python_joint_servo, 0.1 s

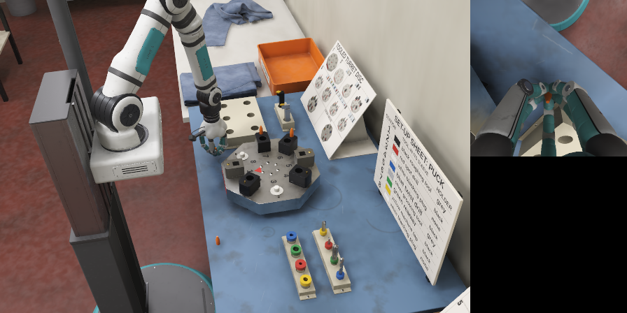R joints -40 38 131 0 10 -33, 338 231 34, 0 0 -100, 31 95 0, 7, tips 0 -11 146, 10 -3 146, 6 9 146, -7 10 146, -12 -4 146. Torso joints 818. Base. Camera 278 -1206 1192, 7 77 -64, 99 -14 -6
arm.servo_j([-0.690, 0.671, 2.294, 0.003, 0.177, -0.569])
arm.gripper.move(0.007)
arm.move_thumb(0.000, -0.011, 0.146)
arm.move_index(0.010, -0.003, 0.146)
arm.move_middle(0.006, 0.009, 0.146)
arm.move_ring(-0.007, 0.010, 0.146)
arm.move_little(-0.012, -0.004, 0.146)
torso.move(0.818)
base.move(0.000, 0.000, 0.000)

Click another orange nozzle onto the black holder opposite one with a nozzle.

arm.servo_j([-0.658, 0.526, 2.352, 0.002, 0.264, -0.600])
arm.gripper.move(0.000)
arm.move_thumb(0.000, 0.000, 0.139)
arm.move_index(-0.009, 0.003, 0.133)
arm.move_middle(-0.005, -0.007, 0.134)
arm.move_ring(0.004, -0.005, 0.134)
arm.move_little(0.006, 0.003, 0.134)
